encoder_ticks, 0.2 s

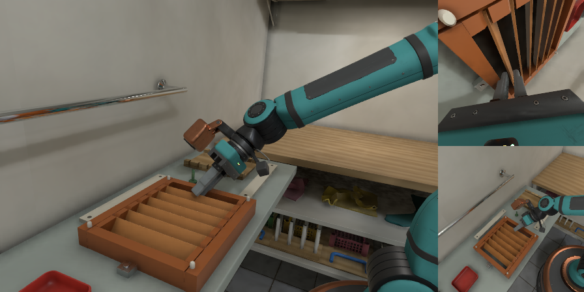R joints -15 -18 139 56 38 -26, 483 233 41, 35 62 -70, -15 78 61, 12. Camera 97 704 345, 56 -77 -30, -80 -60 6
1873,1844,3626,2683,2475,1757,12

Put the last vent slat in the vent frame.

1873,1846,3627,2685,2474,1753,17
